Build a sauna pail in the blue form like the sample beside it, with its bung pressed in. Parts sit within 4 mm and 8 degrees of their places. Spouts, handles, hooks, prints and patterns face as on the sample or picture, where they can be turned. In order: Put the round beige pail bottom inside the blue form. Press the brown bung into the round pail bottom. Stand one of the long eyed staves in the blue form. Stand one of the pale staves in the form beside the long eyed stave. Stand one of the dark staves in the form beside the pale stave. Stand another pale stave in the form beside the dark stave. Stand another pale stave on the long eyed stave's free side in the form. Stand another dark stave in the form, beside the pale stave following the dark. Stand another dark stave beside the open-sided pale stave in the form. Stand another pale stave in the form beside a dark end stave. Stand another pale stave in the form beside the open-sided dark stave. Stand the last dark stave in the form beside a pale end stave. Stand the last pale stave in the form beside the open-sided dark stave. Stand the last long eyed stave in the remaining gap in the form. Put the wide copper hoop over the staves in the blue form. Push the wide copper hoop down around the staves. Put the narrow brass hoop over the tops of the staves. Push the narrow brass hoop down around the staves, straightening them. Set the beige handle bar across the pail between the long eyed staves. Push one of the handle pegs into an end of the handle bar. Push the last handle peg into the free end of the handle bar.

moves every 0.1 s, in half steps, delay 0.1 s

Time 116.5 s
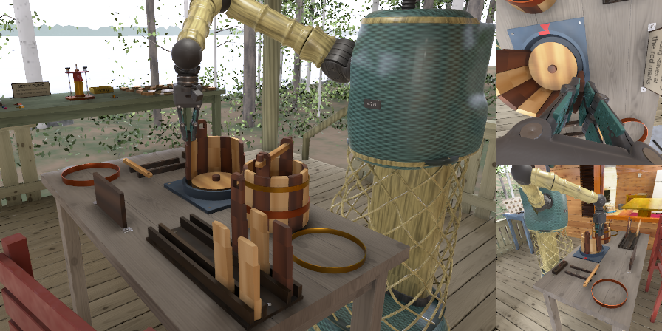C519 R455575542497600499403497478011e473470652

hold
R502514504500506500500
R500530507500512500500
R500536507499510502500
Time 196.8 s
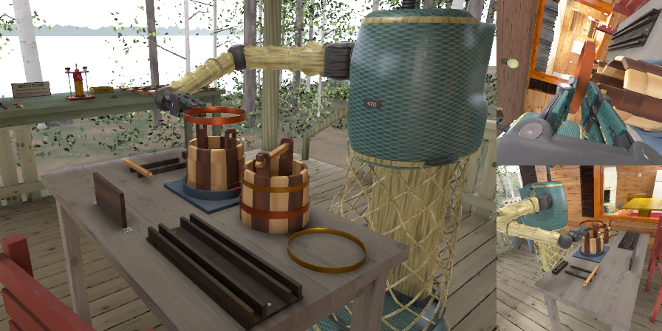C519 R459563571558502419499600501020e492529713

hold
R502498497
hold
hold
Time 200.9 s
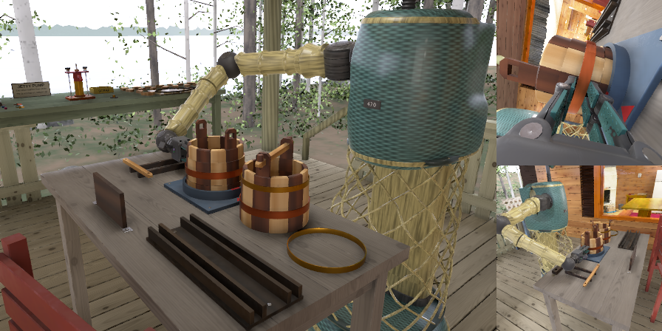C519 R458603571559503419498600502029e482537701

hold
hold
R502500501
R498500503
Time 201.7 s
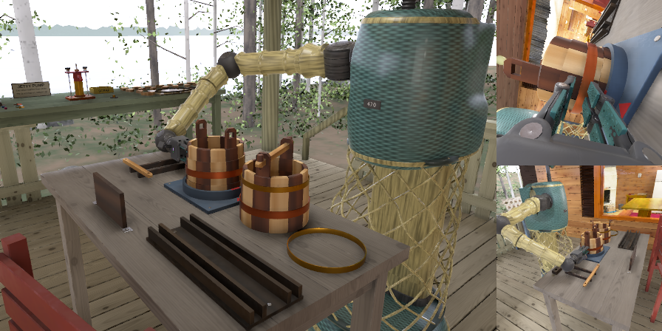C519 R456603574559503419498600502025e483536702

R487488521
R493492510
R499496502
hold
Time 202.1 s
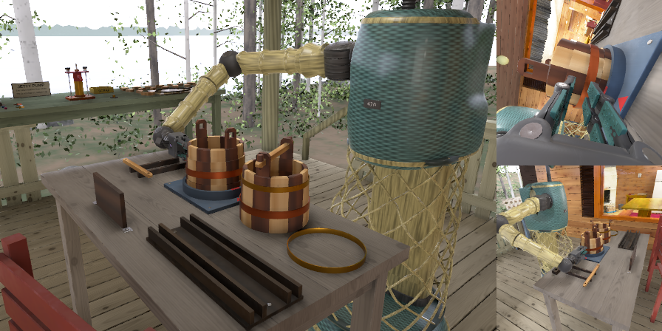C519 R454601577559503419498600502025e484535703

hold
R501488498505500504475
R501474498510502507500
R503454500516500512500
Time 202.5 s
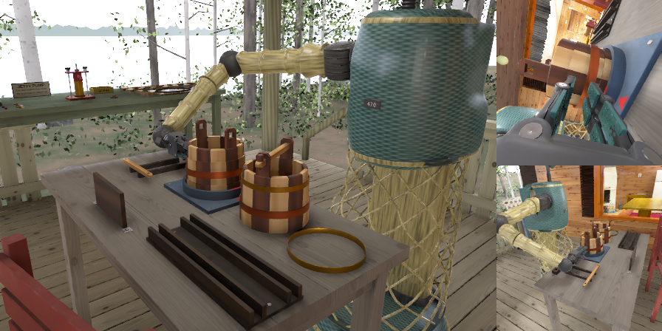C519 R454599577558505419497600504011e486534705

R503438500523500516500
R501424498527500520500
R502416501531500522500
R502414501531500522500
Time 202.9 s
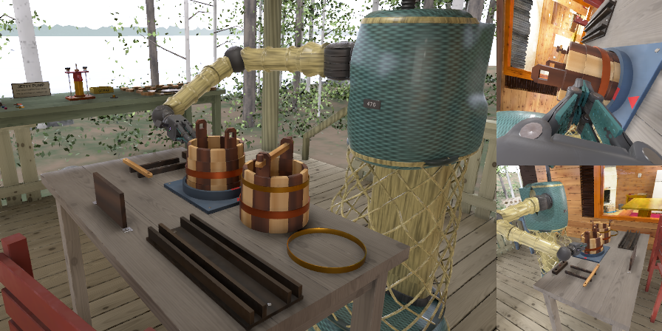C519 R454588577557523421486597519000e490530711

R500412500531500522500
R500414500532500521500
R501418498532498521500
R504432491527490517500
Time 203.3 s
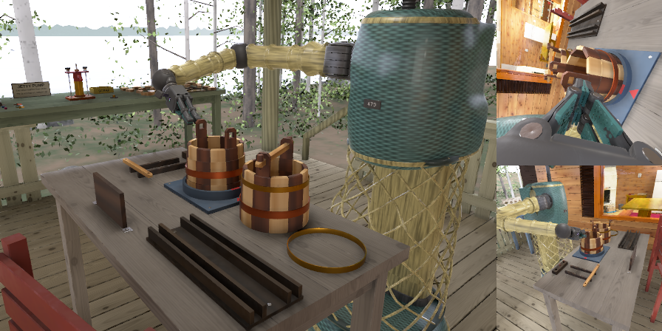C519 R454567577550552431470585543000e494526715

R510450480522482511500
R514470463520476507500e448486442
R520486453522472506500e441486428
R526496444522470506500e436484414
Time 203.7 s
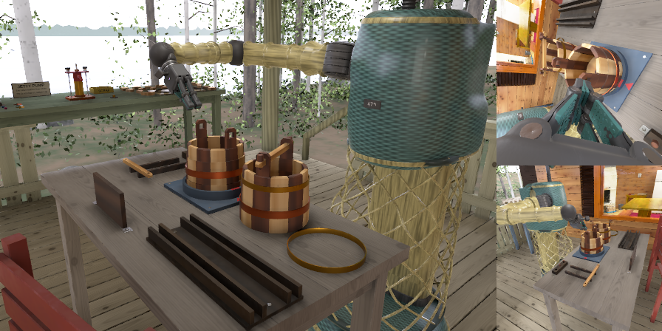C519 R456558572553567448456574551000e484523704

R526498440523468509500
R526502440522468511500
R525500442521470513500
R525502442521470513500
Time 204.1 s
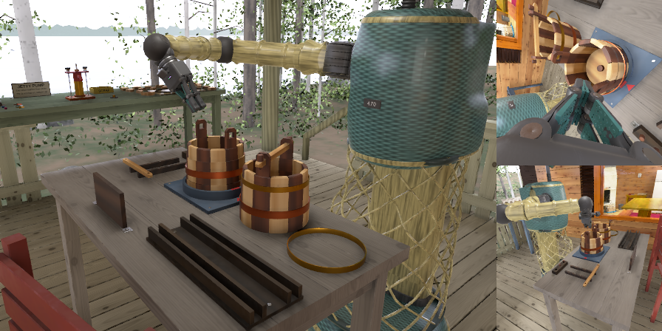C519 R461558560557578473439562550000e472518685

R525502442519470514500
R525506442519470514500
R524512443518470516500e467482402
R523518445517470517500e471486400
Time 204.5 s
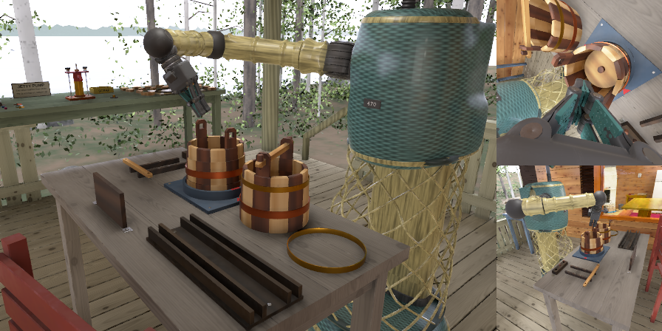C519 R466559548552585497423548543000e464513664

R522524446517470517500e476486404
R522524446517470517500
R521524444516470519500
R521524444515472521500
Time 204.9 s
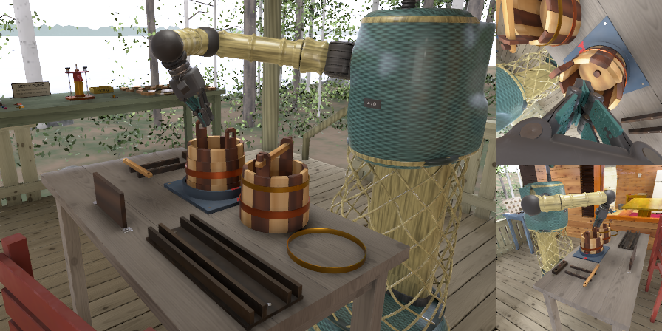C519 R471564536539590519410533529000e460509642

R523524445513470519500e499454403
R522522446512470521500e509430400
R522520446512470521500e513436401
R522522446510470520500e515452402
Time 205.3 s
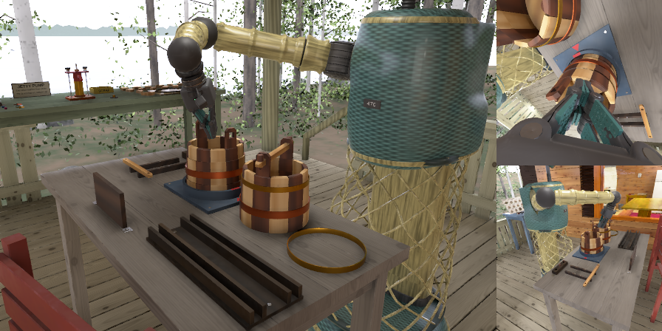C519 R475569524519592535402517510000e461498621

R519524450509472521500e520450408
R514526461506478519500e519460427
R511526471504482515500e512484447
R505542489501488508500e502510470
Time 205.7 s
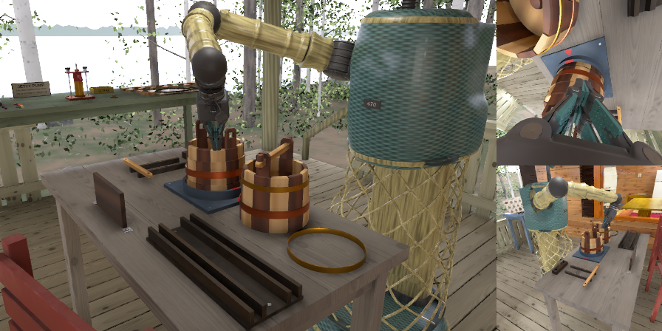C519 R478574516501591542400504494000e464491607

R500562503502494504500e496524485
R499576512e491534499
R499574514e490536503
R501560513e492530504
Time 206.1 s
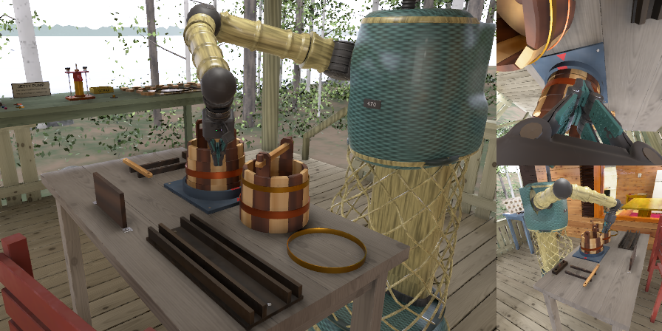C519 R479588516495590544401500488000e463497602

R501540508e495520504
R499522504
hold
hold
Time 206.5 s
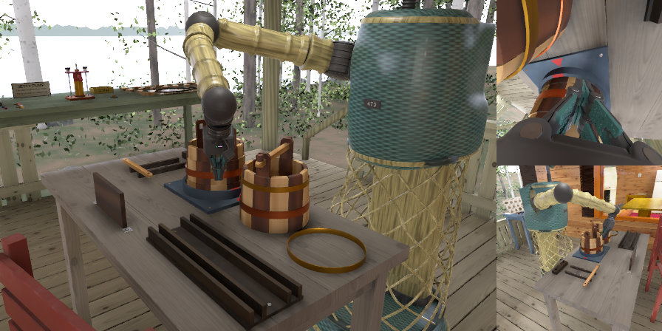C519 R478596517495590544401500488000e462500602

hold
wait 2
R502500501
hold
hold
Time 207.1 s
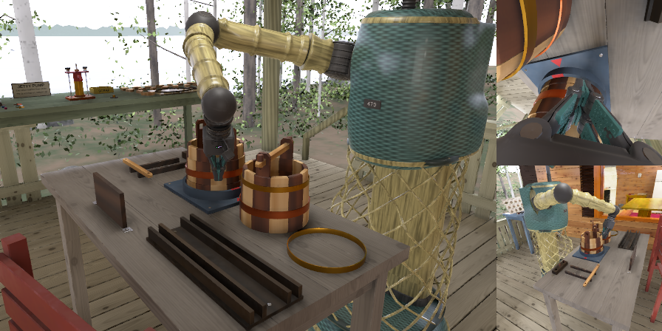C519 R478596517495590544401500488000e462500602

R500498500
hold
R502500501
R500506507
R499512512
R500516510
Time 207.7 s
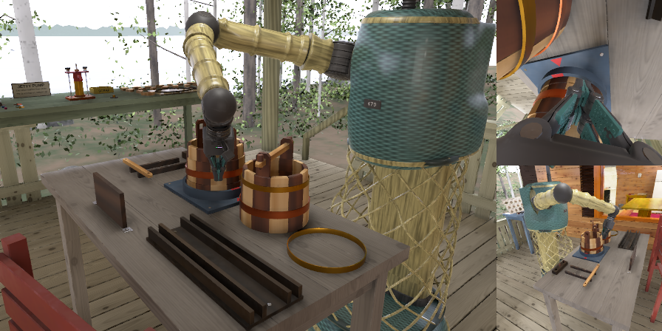C519 R478597519495590544401500488000e462500603

R502514504
R500512500
R501512498
R500516500
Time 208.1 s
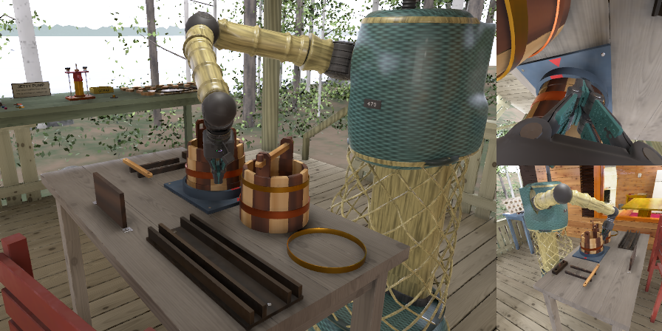C519 R478599519495590544401500488000e462501603

R500520500
R500524500
R500518500e495518506
Re496512505
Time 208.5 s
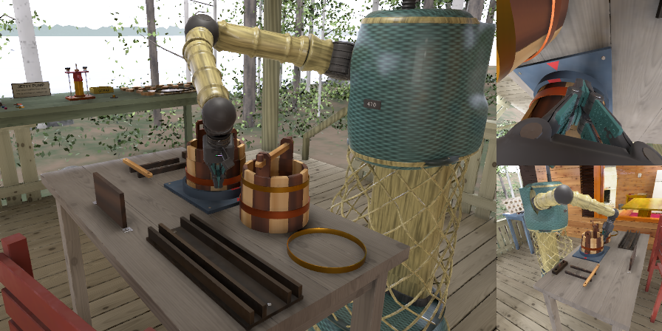C519 R478603519495590544401500488000e462503602

hold
hold
R500500500
R500500500
R501504498
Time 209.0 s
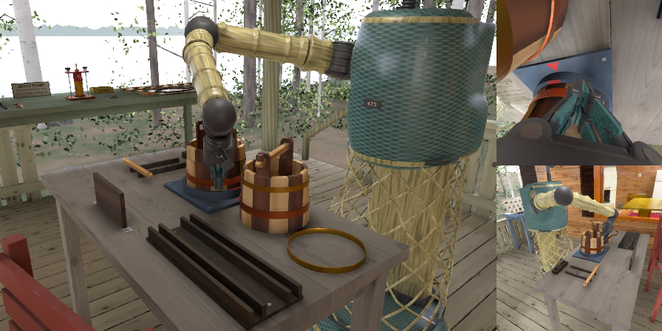C519 R478603519495590544401500488000e462503602

R502510497
R502514497
R501514498
R500516500
